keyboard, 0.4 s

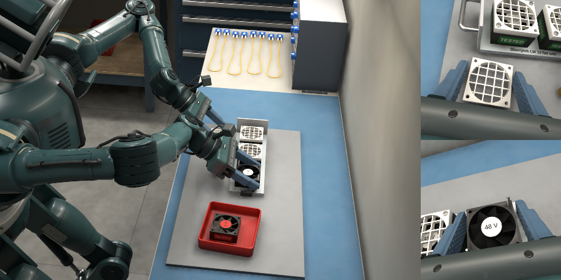R 128 879 1104, 83 55 -9, -11 0 -99, 68. L 50 893 1302, 74 64 -19, -24 0 -97, 64. Base. Camera 917, 1 58 82, 100 -2 0

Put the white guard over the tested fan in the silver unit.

L> x7
